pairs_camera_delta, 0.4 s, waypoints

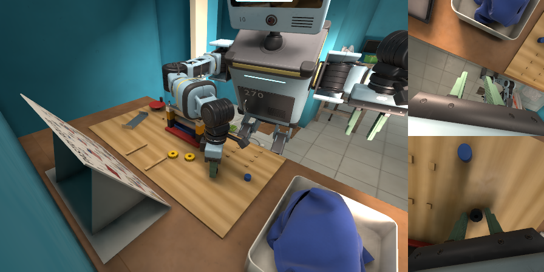R 33 109 639, -2 83 56, -18 55 -82, 39. L 423 -10 524, -2 83 56, -86 -29 41, 39. Base. Camera 470, 2 -83 -55

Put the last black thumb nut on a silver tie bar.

R: position x=+0 y=+0 z=+0 grip=-28 | base forward=+0 left=+0 turn_left=+0.0
